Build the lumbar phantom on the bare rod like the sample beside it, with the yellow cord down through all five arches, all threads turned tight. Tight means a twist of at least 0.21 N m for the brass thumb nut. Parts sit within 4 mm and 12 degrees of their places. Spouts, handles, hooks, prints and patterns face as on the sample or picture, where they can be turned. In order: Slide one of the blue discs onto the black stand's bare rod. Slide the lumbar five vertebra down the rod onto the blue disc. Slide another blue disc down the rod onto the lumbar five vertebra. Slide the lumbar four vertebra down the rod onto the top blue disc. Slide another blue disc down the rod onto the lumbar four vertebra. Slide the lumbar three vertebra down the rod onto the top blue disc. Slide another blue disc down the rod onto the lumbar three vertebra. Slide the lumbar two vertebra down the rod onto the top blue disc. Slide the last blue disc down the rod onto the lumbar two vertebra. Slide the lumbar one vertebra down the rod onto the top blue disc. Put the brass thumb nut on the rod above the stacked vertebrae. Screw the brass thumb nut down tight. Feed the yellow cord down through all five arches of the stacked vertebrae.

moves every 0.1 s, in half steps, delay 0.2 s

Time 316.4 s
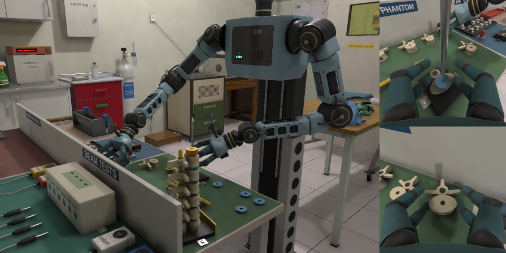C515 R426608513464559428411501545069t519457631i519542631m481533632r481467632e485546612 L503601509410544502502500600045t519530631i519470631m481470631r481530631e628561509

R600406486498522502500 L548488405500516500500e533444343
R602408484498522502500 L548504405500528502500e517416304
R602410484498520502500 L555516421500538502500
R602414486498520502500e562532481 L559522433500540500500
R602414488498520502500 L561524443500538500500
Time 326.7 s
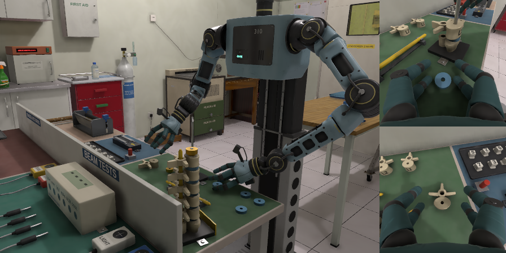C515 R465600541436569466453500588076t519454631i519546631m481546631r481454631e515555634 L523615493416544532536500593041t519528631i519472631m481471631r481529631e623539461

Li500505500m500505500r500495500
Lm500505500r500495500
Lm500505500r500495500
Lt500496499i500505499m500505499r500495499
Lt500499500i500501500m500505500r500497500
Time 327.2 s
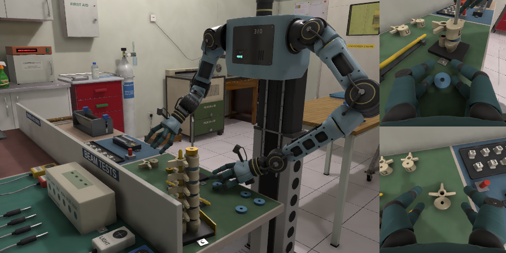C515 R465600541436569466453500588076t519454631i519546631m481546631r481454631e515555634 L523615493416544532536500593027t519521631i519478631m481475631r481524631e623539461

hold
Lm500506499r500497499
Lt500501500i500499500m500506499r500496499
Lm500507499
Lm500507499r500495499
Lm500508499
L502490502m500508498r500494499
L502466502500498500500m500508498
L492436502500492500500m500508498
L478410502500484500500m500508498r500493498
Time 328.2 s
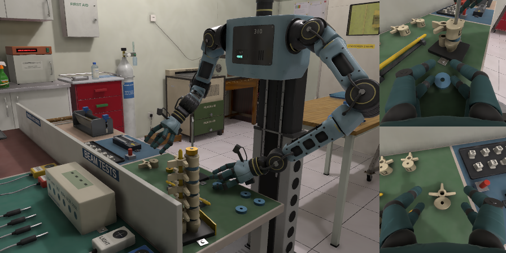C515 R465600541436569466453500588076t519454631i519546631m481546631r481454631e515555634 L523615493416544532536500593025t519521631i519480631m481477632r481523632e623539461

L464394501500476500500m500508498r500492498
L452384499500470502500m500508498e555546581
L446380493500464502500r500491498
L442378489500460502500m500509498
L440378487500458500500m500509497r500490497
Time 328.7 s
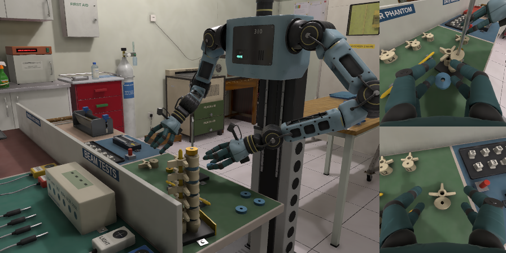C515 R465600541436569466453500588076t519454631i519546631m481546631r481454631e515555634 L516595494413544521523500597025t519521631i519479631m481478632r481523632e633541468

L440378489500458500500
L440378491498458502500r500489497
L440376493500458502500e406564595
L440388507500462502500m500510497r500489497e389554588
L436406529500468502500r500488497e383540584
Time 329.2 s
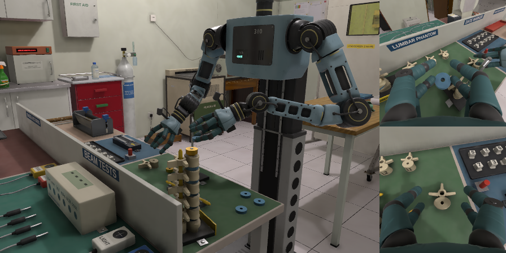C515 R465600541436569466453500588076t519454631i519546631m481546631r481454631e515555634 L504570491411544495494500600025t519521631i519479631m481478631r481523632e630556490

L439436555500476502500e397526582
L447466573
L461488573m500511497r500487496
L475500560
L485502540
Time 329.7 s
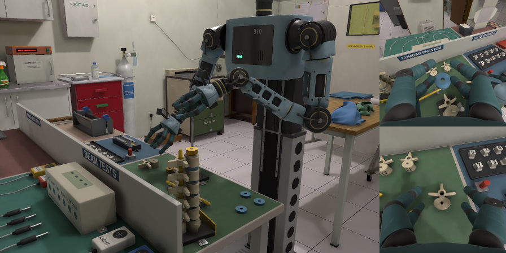C515 R465600541436569466453500588076t519454631i519546631m481546631r481454631e515555634 L491554499413544478475500597025t519521631i519479631m481478631r481523632e609564508

hold
Lm500512497r500486496
hold
hold
Lm500513496r500486495
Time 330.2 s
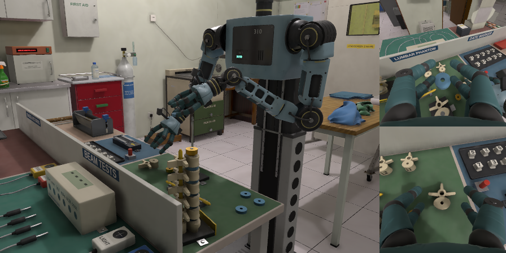C515 R465600541436569466453500588076t519454631i519546631m481546631r481454631e515555634 L488555506413544478475500597025t519521631i519479631m481478631r481522632e605565514

hold
L506500498r500485495
Lm500514496
hold
hold
Lm500515495r500485495
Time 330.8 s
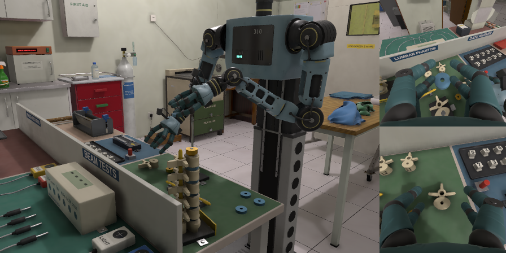C515 R465600541436569466453500588076t519454631i519546631m481546631r481454631e515555634 L488555505413543478476500597025t519521631i519479631m481478632r481522631e605565514

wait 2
L522500506r500484495
L542500513m500516495
L560500517
L566502519e564494503
L556506515
L540510511m500517494r500483494
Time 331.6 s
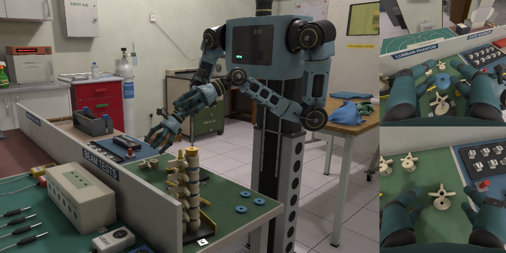C515 R465600541436569466453500588076t519454631i519546631m481546631r481454631e515555634 L493555507413543478476500597025t519521631i519479631m481478631r481522631e610564515

L522514506
L510518502
L504528502m500517494
L502544500
L502566500m500518494
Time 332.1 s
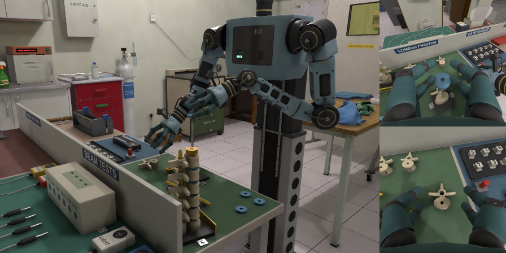C515 R465600541436569466453500588076t519454631i519546631m481546631r481454631e515555634 L501557509413543478476500597025t519521631i519479631m481478631r481522631e620563515

L502584500r500482494e524494496
L504594500
L504600500
L504600500m500519494
L502600500
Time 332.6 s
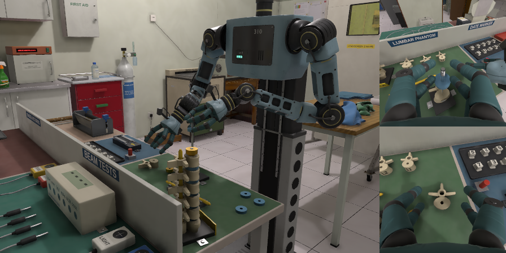C515 R465600541436569466453500588076t519454631i519546631m481546631r481454631e515555634 L501571509413543478476500597025t519521631i519479631m481478631r481522631e624562515

L502590500r500481494e500498512
L504578500r500481493
L504556500m500519493
L502538500r500480493
L502518500
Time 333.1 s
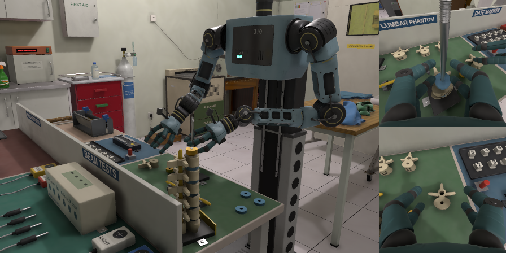C515 R465600541436569466453500588076t519454631i519546631m481546631r481454631e515555634 L501591509413543478476500597025t519521631i519479631m481478631r481522631e626561518

hold
Lm500520493
hold
Lr500479492
hold
Lt500510500i500490500m500510495r500489495
Lm500508495r500490495
Lm500507496r500492495
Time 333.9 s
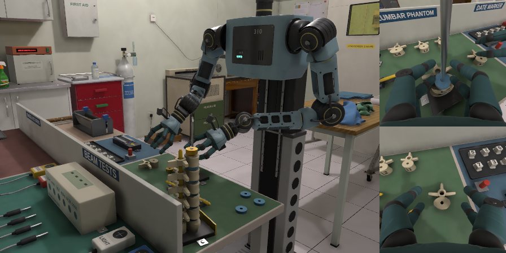C515 R465600541436569466453500588076t519454631i519546631m481546631r481454631e515555634 L501596509413543478476500597025t519521631i519479631m481478631r481522631e625561519

L502500500m500506497r500493496
Lm500504498r500494497
Lm500503499r500496498
Lm500502499r500497499
Lm500500499r500498499
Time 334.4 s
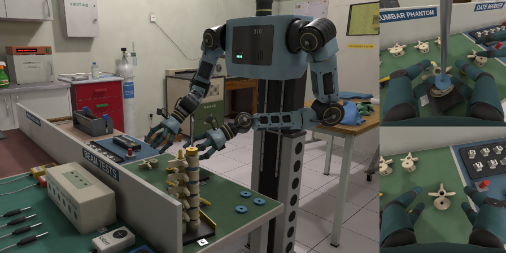C515 R465600541436569466453500588076t519454631i519546631m481546631r481454631e515555634 L501596509413543478476500597045t519531631i519470631m481477629r481523629e625561519

Lm500499500r500499500
Lm500498501r500500501
Lm500497501r500502501
Lm500496501r500503501
Lm500495501r500504501
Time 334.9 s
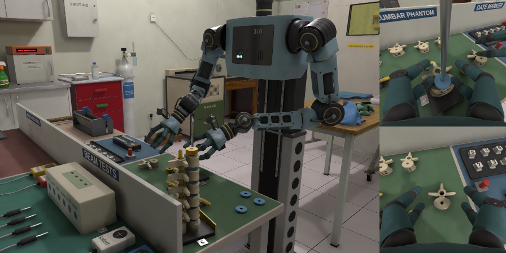C515 R465600541436569466453500588076t519454631i519546631m481546631r481454631e515555634 L501596509413543478476500597045t519531631i519470631m481475630r481524630e625561519

Lr500504501
Lr500504501
hold
hold
hold
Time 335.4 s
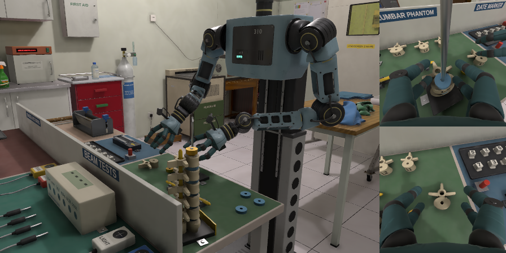C515 R465600541436569466453500588076t519454631i519546631m481546631r481454631e515555634 L501596509413544478476500597045t519531631i519470631m481471631r481528631e625561519

Lr500501500
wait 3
L508478502t500503500i500497500m500496500r500504500
L518460504t500511500i500489500m500488500r500511500
L544446507r500511500
L566448501e564476489
L571458467e569474461
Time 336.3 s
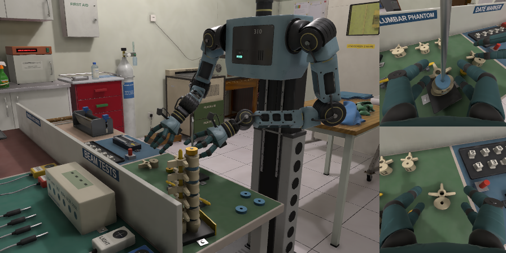C515 R465600541436569466453500588076t519454631i519546631m481546631r481454631e515555634 L503592509413544478476500597057t519537631i519464631m481464631r481536631e626561519

L555472425500498500500e551480431
L516494394500490496500e507498426
L474512384502484494500
L440526389504478492500
L424532395504476490500
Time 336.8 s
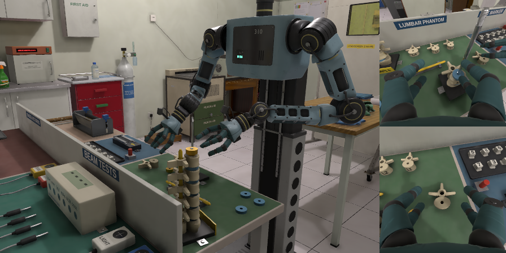C515 R465600541436569466453500588076t519454631i519546631m481546631r481454631e515555634 L513586498414545476473500596067t519541631i519459631m481459631r481541631e637557510

L418534401504474490500e390530480
L418534401504474490500e386524480
L418536401504474490500e382514478
L418536399506474490500
L418536401506474490500
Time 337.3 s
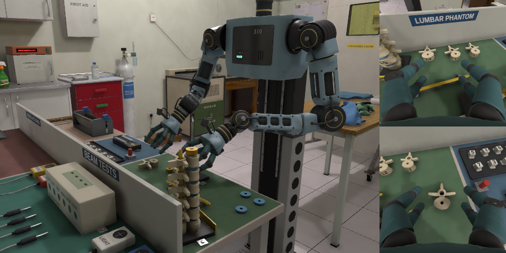C515 R465600541436569466453500588076t519454631i519546631m481546631r481454631e515555634 L496593475422551463457499590067t519541631i519459631m481459631r481541631e618563503

L420534405506476490500
L431530419504478490500
L447522437502484492500e410478481
L469512463502490496500e444484485
hold
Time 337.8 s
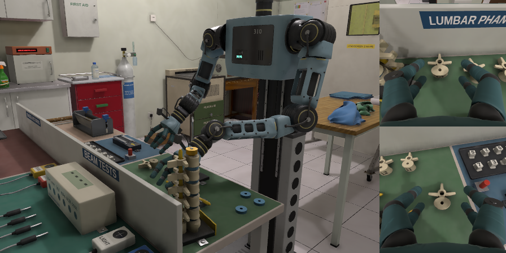C515 R465600541436569466453500588076t519454631i519546631m481546631r481454631e515555634 L480601454434558452442500581067t519541631i519459631m481459631r481541631e592562499

L498500496500498500500
hold
hold
hold
hold
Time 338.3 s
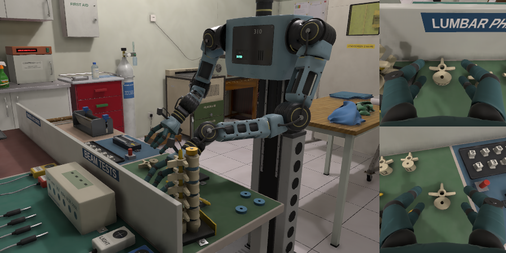C515 R465600541436569466453500588076t519454631i519546631m481546631r481454631e515555634 L477602451436559450439500579067t519541631i519459631m481459631r481541631e586560498

L498516498
L496532494
L492544490
L490546490
L492542492
L494534492
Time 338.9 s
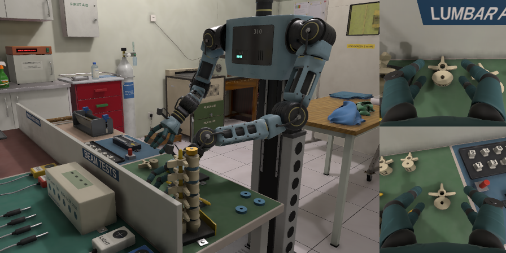C515 R465600541436569466453500588076t519454631i519546631m481546631r481454631e515555634 L475607449436558450439500579067t519541631i519459631m481459631r481541631e583560498

L498524494
L498518498
hold
L500504500
hold
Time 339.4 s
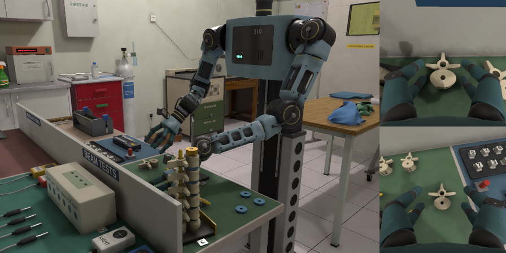C515 R465600541436569466453500588076t519454631i519546631m481546631r481454631e515555634 L474614448436559450439500579067t519541631i519459631m481459631r481541631e579558498

hold
hold
Lm500515500r500484500
Lm500512502r500487502
Lm500515500r500484499
Lm500515499r500484498
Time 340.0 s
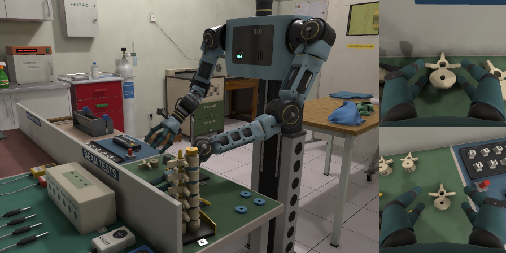C515 R465600541436569466453500588076t519454631i519546631m481546631r481454631e515555634 L474614448436559450439500579067t519541631i519459631m481464631r481535632e578558498

Lm500519496r500481496
hold
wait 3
L504476500
L504452504
L510426520e534514501
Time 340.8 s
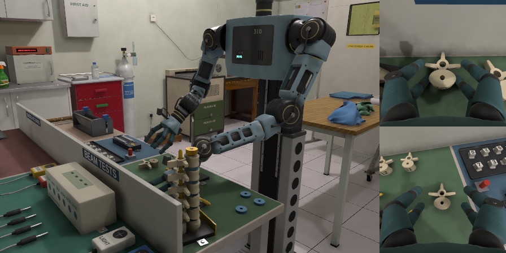C515 R465600541436569466453500588076t519454631i519546631m481546631r481454631e515555634 L474614448436559450439500579067t519541631i519459631m481468632r481531632e578558498

L517414538e540518509
L525408560e546520523
L529406572e543518535
L531404581498498502500e537516541
L533404583
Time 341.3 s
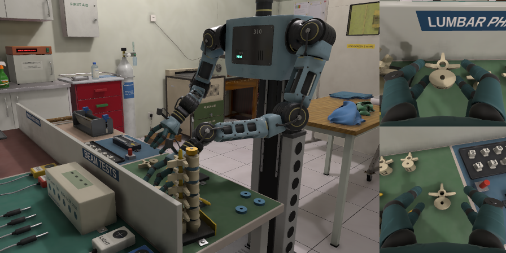C515 R465600541436569466453500588076t519454631i519546631m481546631r481454631e515555634 L476601453436559451439500579067t519541631i519459631m481468632r481531632e585561499

L533404583
L533404583500498502500
L533404581
L533404581498498502500e507502542
L533406581e501500540
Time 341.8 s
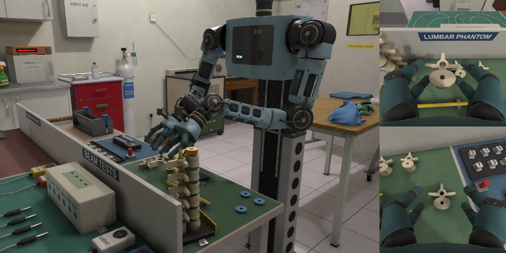C515 R465600541436569466453500588076t519454631i519546631m481546631r481454631e515555634 L483581470436558450439500579067t519541631i519459631m481468632r481531632e593563508

L533406583498498502500e495498540
L533406583e489494536
L533410583e484494514
L531436579500498502500e490496506
L529466572e500500508
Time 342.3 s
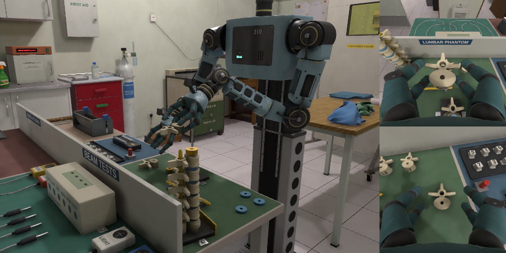C515 R465600541436569466453500588076t519454631i519546631m481546631r481454631e515555634 L489561488436557449438500578067t519541631i519459631m481468632r481531632e594564517

L525490558500498500500
L519500544
L512500526
L506500512
hold
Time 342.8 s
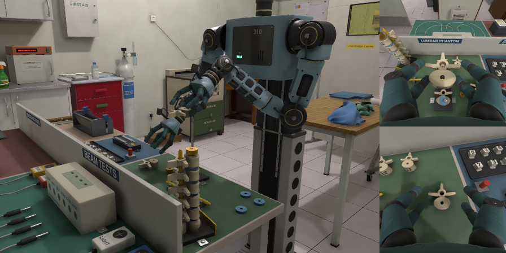C515 R465600541436569466453500588076t519454631i519546631m481546631r481454631e515555634 L495553502436556448437500578067t519541631i519459631m481468632r481531632e594563519

hold
hold
L520502514
L536504527500498500500
L540508531500496500500
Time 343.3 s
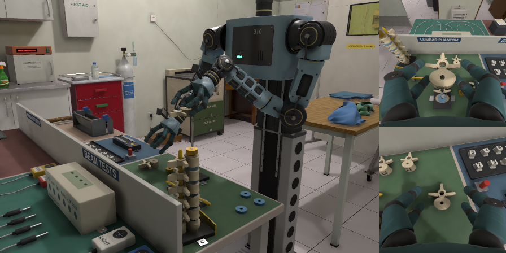C515 R465600541436569466453500588076t519454631i519546631m481546631r481454631e515555634 L495554504436557448437500578067t519541631i519459631m481468632r481531632e594563520

L532512523
L518516512
L508524504
L502542500
L502564500e528504482
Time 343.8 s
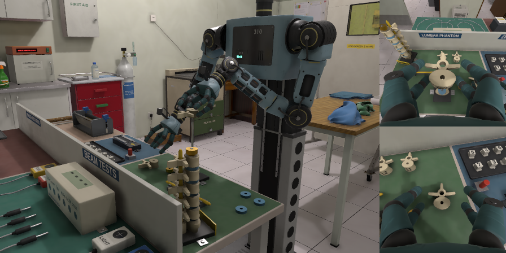C515 R465600541436569466453500588076t519454631i519546631m481546631r481454631e515555634 L501556509437556447436500577067t519541631i519459631m481468632r481531632e599564522

L502586500e534504477
L504600500e534502477
L504608500e532502481
L504608500e526500484
L502602502e520500486
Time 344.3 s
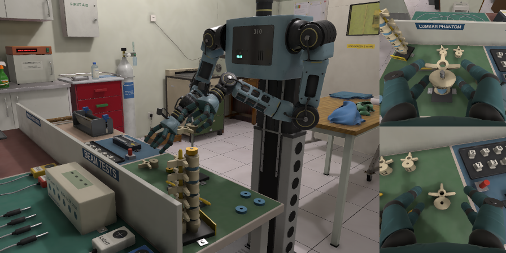C515 R465600541436569466453500588076t519454631i519546631m481546631r481454631e515555634 L501572508437556447436500576067t519541631i519459631m481468632r481531632e605564519

L502590502e512500490
L504568500
L504544500
hold
hold
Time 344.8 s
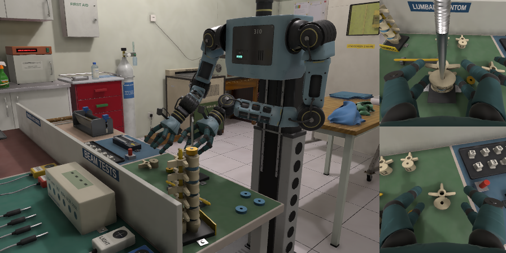C515 R465600541436569466453500588076t519454631i519546631m481546631r481454631e515555634 L501591508437556447436500576067t519541631i519459631m481468632r481531632e609564516

L502500500
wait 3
Lm500514497r500486497
Lm500505499r500495499
Lt500501500i500499500m500499500r500501500
Lt500504500i500496500m500497500r500503500
Lt500506500i500494500m500495500r500505500
Lt500503500i500497500m500487499r500515499
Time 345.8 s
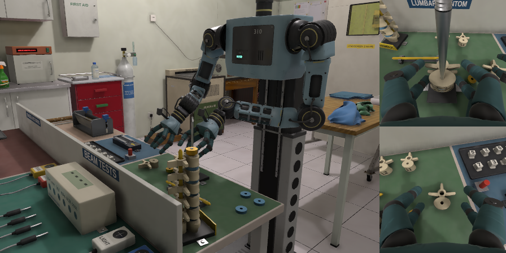C515 R465600541436569466453500588076t519454631i519546631m481546631r481454631e515555634 L501593508437557447436500577067t519542631i519459631m481467632r481532632e609564516

Lt500499500m500489499r500512499
Lt500498500i500501500m500493499r500508499
hold
hold
R504500500t500505500i500494500m500494500r500505500 L508480504
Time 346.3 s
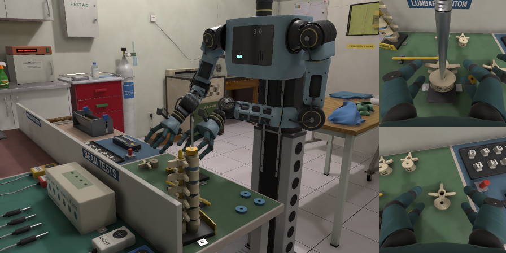C515 R465600541436569466453500588076t519454631i519546631m481546631r481454631e515555634 L501593509437557447436500577074t519545631i519455631m481456631r481544632e609564516

L516462512
R504502500t500505500r500505500 L538450529
R502502502t500509500i500487500m500487500r500513500 L557450537
R502502502t500501500i500498500m500498500r500502500 L580460511e566492491
R502502500m500501500 L592472471498502502500e587486459
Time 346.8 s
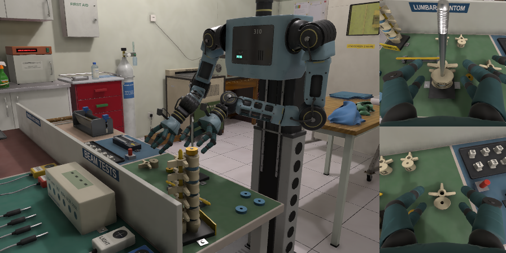C515 R465600541436569466453500588065t519459631i519541631m481540631r481459631e515555634 L504587511437557447436500577073t519544631i519455631m481455631r481545631e611564517

R504504498t500497500i500504500 L597494432498510504500e609474416
R504504498 L595514410498522506500e622454384
R502504498 L590532399496532508500
R502504500 L586544397496540508500e624404372
L582550399496544508500e616388400
